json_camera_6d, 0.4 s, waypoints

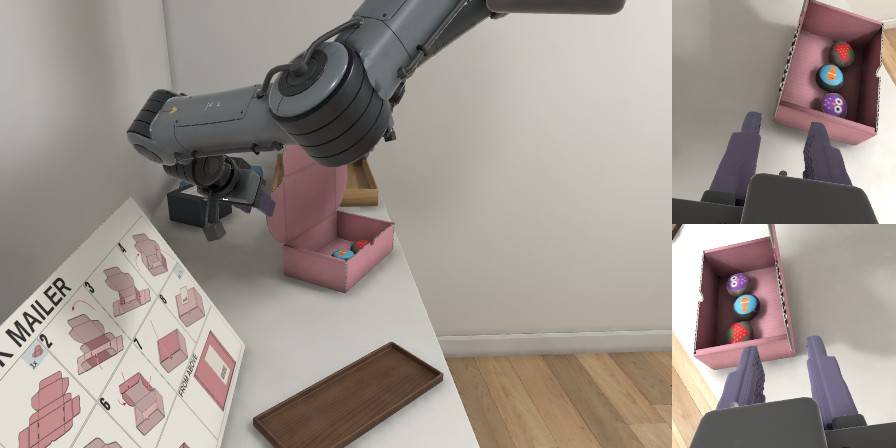R 48 -173 1277, -42 80 -43, -86 -20 46, 35. L -140 -33 963, 31 29 90, 92 13 -36, 35. Base. Camera 535, 1 -92 -39
{"right": {"position": [0.048, -0.173, 1.277], "rotation": [-0.284, -0.563, -0.776, -0.864, -0.201, 0.462], "gripper": 0.035}, "left": {"position": [-0.140, -0.033, 0.963], "rotation": [0.228, -0.947, 0.228, 0.921, 0.134, -0.365], "gripper": 0.035}, "base": [0.000, 0.000, 0.000]}

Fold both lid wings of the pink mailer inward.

{"right": {"position": [0.048, -0.174, 1.277], "rotation": [-0.284, -0.563, -0.776, -0.864, -0.200, 0.462], "gripper": 0.035}, "left": {"position": [-0.149, -0.042, 0.972], "rotation": [0.204, -0.961, 0.185, 0.923, 0.126, -0.364], "gripper": 0.035}, "base": [0.000, 0.000, 0.000]}
